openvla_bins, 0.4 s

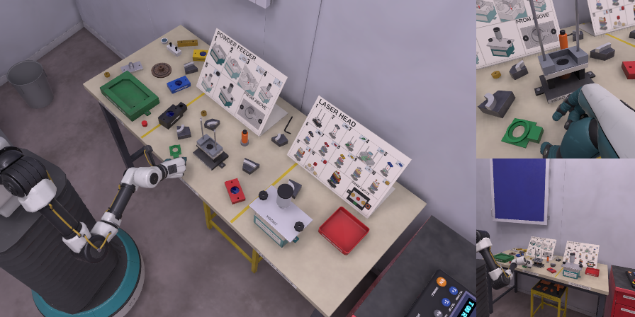R -258 5 1748, -12 -18 98, 98 -15 9, 21, tips 15 21 124, 15 72 125, 6 43 74, -10 40 66, -22 39 59. Base. Camera 1503, 0 -55 -84

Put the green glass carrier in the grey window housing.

124 119 156 127 126 126 56 128 128 128 128 128 128 128 128 128 128 128 128 128 128 128 128 128 128
